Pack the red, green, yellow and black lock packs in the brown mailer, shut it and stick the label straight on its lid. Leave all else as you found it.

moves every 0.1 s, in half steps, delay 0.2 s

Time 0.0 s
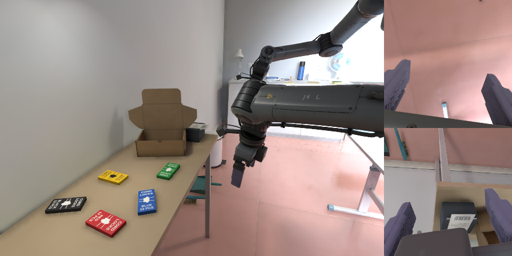C520 R570575523465594500498499400094e667498519 L540592390495597526558482579094e577517306

hold
R495498495498506500500 L500492484498494502500
R489494485494514501500 L500478457498486502500
R483492476489524502500 L498466430495480503500
R478492468485530501500 L498458411493474503500
R477490468485532501500 L499454403493470505500
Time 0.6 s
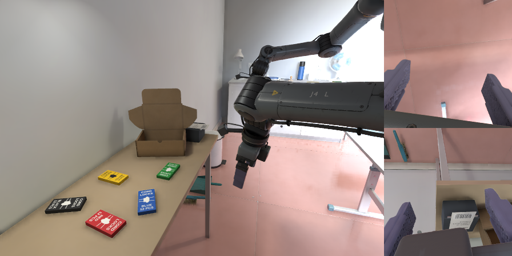C520 R567574520465594499488495401094e666499518 L539588381492597523551484585094e579515299

R474488469485534501500 L498452401493470505500e502446420
R477490468485534501500 L498452401493470505500e490424420
R475490468485534501500 L498452401493470505500e499426424
R477490468485534501500 L500454402493470505500
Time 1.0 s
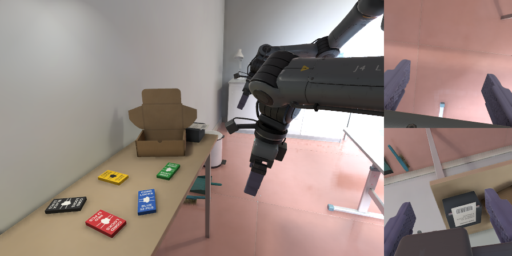C520 R562572514464593498463483409094e661503515 L539577359484598515530491595094e580503281

R476490470485534503500 L502456402493470505481
R474490469485534503500 L502456402495470505500
R475492468485534501500 L502454400495470505500
R475492468485534501500 L501454398495468505500
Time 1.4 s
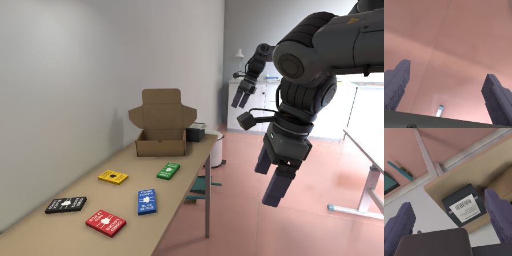C520 R557570507461592497441473424094e657508511 L539567337477597506508496600094e584488266

R474490469485532503500 L500456400494468507500
R475490468485532501500 L502456400494470507500
R475490468485534501500e476522472 L504454400494470507500
R472490469485534501500 L504454400494468507500
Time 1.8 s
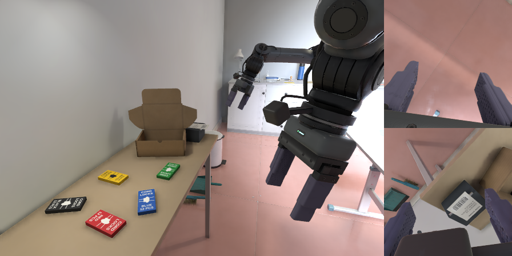C520 R551568499460592496424465445094e652512507 L540557315472596496484500599075e590466255

R477492468486534499500 L505456399494468507500
R476490470486534499500 L505454399496468507500
R474490469486532499500 L507454399496468507500
R475490468486534499500 L509454399496468507500
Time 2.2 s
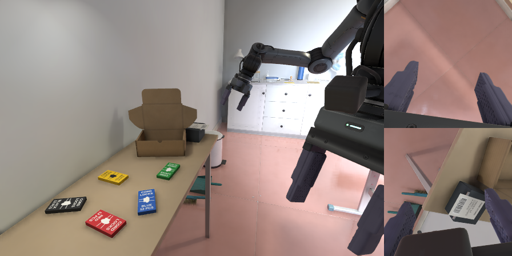C520 R545566492459591497413460471094e647516501 L541547292469594485460502592075e595436253

R475490468485534501500 L506454401496470509500
R475490468484534500500e474500488 L507454399494470509500
R475492468484534498500e472498489 L511454400494468507500
R474490469486532499500 L508458412496472507500
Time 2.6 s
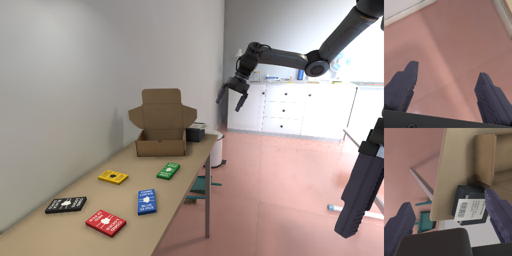C520 R540564485458591497409458500094e640517496 L542537270468591474439501579075e602416257

R475492468485534501500 L507464424496476507500
R475492468485534501500 L507478450497484503500
R475492468488534499500 L502492480
R474492471490530500500
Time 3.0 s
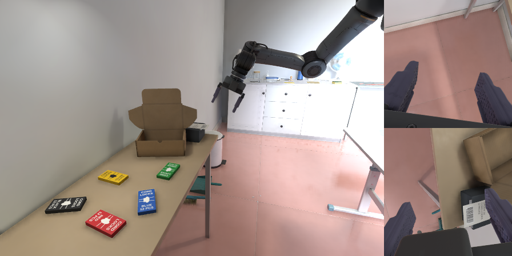C520 R534562478458591497413460528094e634519490 L544529254470589466426500567075e609408260

R479494475490526500500
R489496485492516500500
R495498495498506502500
hold
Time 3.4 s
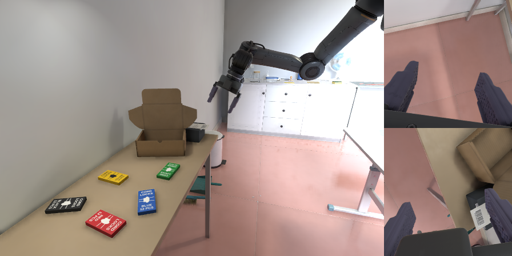C520 R529560473458591498420463547094e630520485 L544529253470589466425500567075e609408260

hold
hold
B500501497
B501503491
B502505481
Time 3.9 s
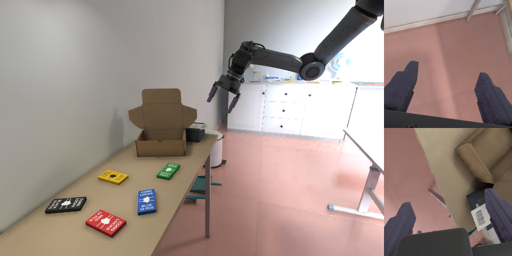C520 R530560473457590499420463547094e630520485 L543529254470589466426500567075e608408260

B503508472
B504510463
B505512454
R500500500 B505515447
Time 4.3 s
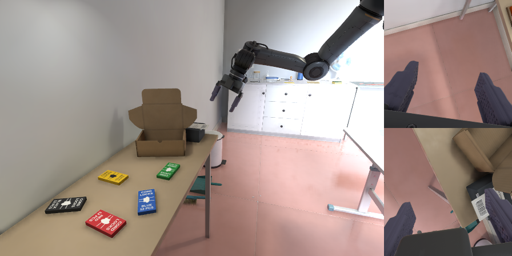C520 R535560480457590503424463554094e636520484 L531529260467589469431500573075e596408261

B506517440
B507518434
B508519430
B508520426
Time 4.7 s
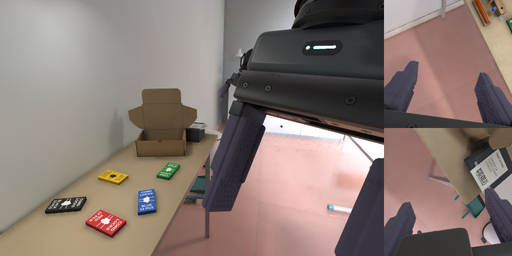C520 R549560494459590510435463567094e649520479 L505529279462589475446500584075e569408268

B509521423
B509521421
B509521421
B509521421
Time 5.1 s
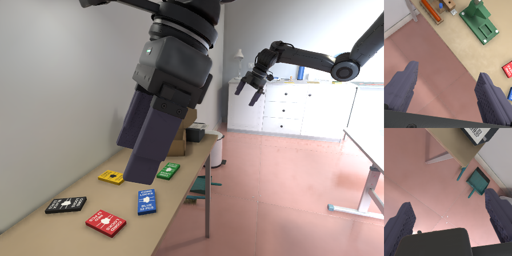C520 R570560509462590520453463580094e664520471 L477529310457589485467500594075e537408284

B508521424
B508520427
B508519431
B507518435
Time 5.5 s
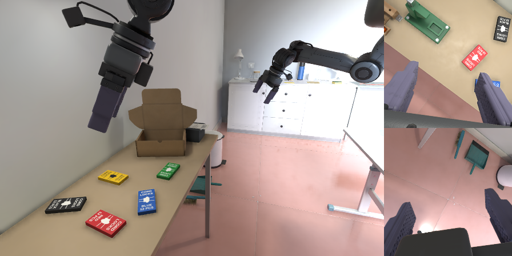C520 R595560518468590528473463589094e677520459 L457529346455589495490501600075e509408307

B506516441
B505514448
B504512456
B504510464
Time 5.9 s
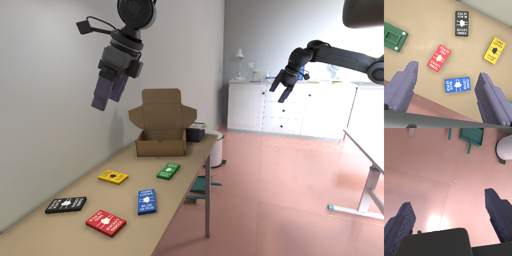C520 R615560521474590534490463592094e685520447 L448529378455589503509501600075e492408330

B503507473
B502505482
B501502492
hold
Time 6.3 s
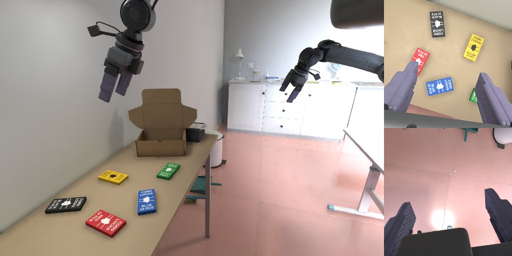C520 R625560521477590536498463593094e688520442 L446529393455589508518500598075e485408341

hold
hold
hold
R500502500 L500502500
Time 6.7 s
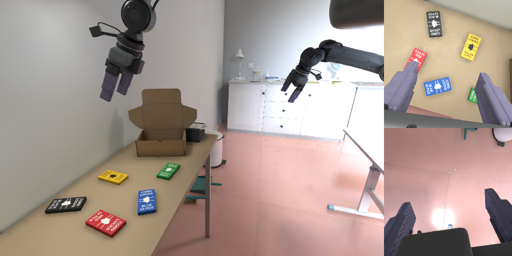C520 R625560521477590536498463593094e688520441 L446529393455589508518500598075e485408342

R500508500e500510500 L500510500e500510500
R500522500e500522500 L500522500e500522500
R500534500e500534500 L500534500e500534500
R500544500e502540498 L500544500e498542502
R500550500e505542497 L500550500e496546501
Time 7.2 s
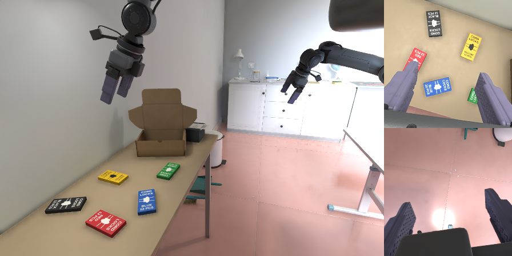C520 R625564521477590536498463593094e688524441 L446533394455589508518500598075e485413342

R500548500e505542497 L500548500e496546501
R500544500e502542498 L500542500e500542500
R500540500e500542500 L500538500e502540500
R500538500e498542500 L500538500e502540498
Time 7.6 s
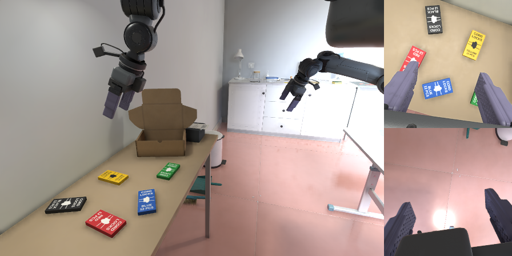C520 R625574521477590536498463593094e689534441 L446543394455589508518500598075e484423342

R500540500e500542500 L500542500e500542500
R500542500e500542500 L500542500e500542500
R502540500e500542500 L500540500e500540500
R500538500e500540500 L500538500e500540500
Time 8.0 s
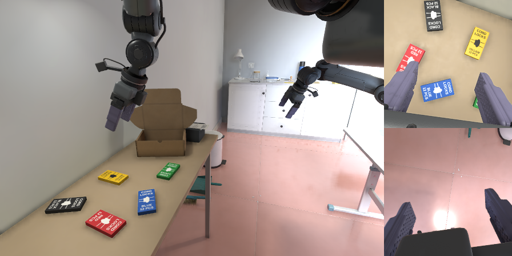C520 R625584521477590536498463593094e689543441 L446553393455589508518500598075e484432342

R500538500e500540500 L500538500e500538500
R500538500e500540502 L500538500e500538500
R500532500e497540503 L500532500e504534499
R500520500e495530505 L502520500e507524497
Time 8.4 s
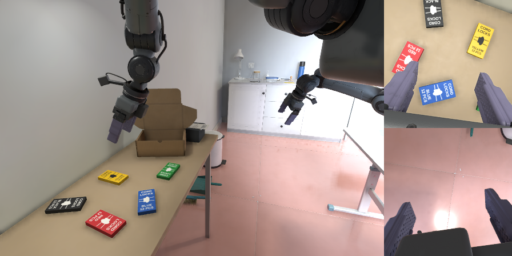C520 R625592521477590536498463593094e689552441 L446561393455589508518500598075e484441342

L500508500
hold
hold
hold
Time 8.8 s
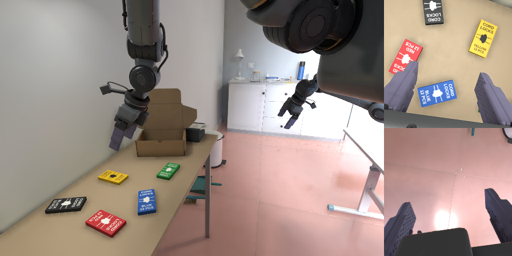C520 R625596521477590536498463593094e688556442 L446565393455589508518500598075e485444342

hold
R500502500 L493522484498504498500
L487544468497508493500
L479560456496512491500
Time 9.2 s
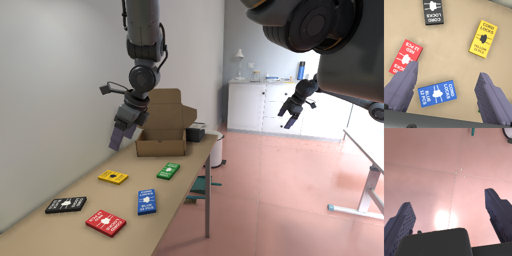C520 R625596521477590536498463593094e688556441 L445567392456589508519501598075e484444342

L475570447494516490500
L474576443495518493500
L476576443498518491500
L476574441498516491500
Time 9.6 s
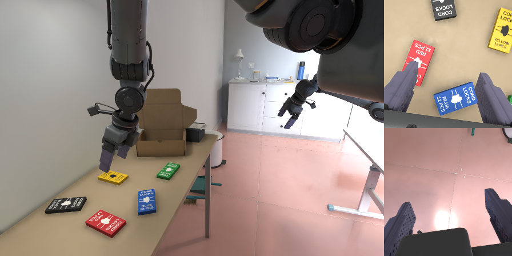C520 R625596521477590536498463593094e688556441 L440582381463592509530503595075e481451342

L476570441498516491500
L481560450500516492500
L486546462501512494500
L493524478
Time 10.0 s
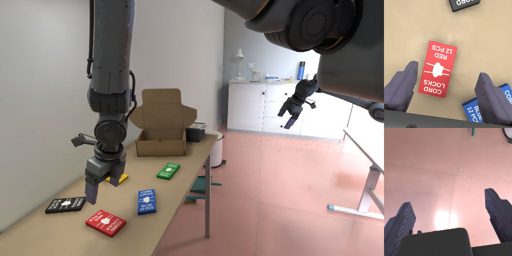C520 R625596521477590536498463593094e688556441 L435597369471595512542501591075e477460343

L497506493500502500500
hold
L500500502
L500504502500500500496
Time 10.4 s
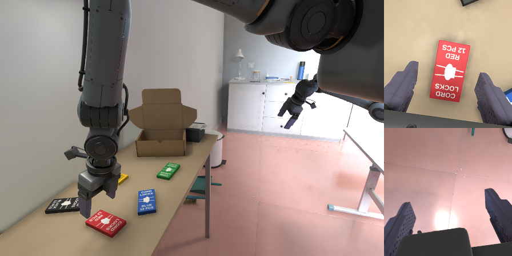C520 R625596521477590536498463593094e688556441 L434600366472595513545500589075e476463343

L502520502
L503538505
L505546505502498500496
L505546505
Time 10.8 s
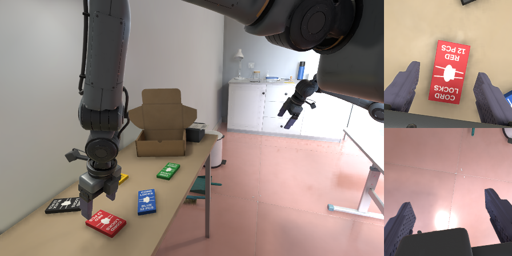C520 R625596521477590536498463593094e688556441 L434605367472595513545500589071e475467344

L502540500500500500496
L500536500
L500534500500500500497
L502530500
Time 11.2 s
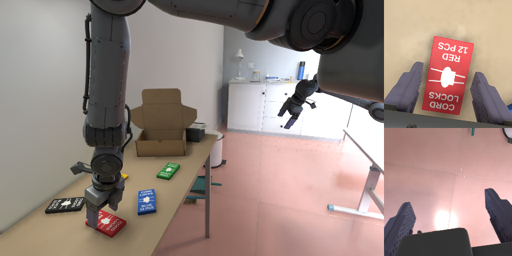C520 R625596521477590536498463593094e688556441 L435614367472595514544500590063e473475345

L502518498
hold
hold
L500500500500500500496
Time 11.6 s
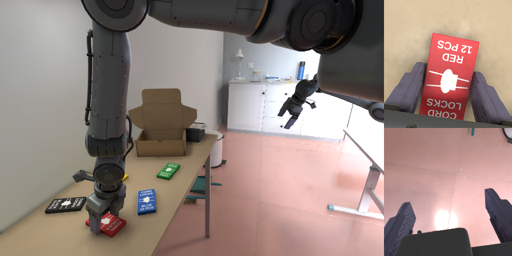C520 R625596521477590536498463593094e688556441 L435618367472595514544500590060e472479345

hold
L500500500500500500496
hold
hold
L500500500500500500506
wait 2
L502480511500498500500
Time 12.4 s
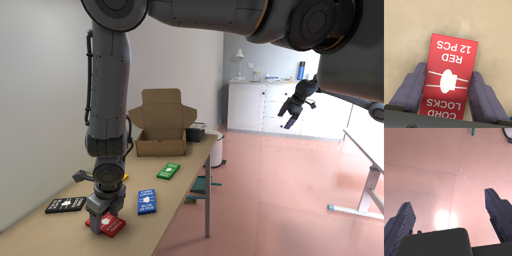C520 R625596521477590536498463593094e688556441 L435618367472595514544500590055e472479345

L503460523500494500500
L504454546502492498500
L507460569502492498500
L511470589502492498500
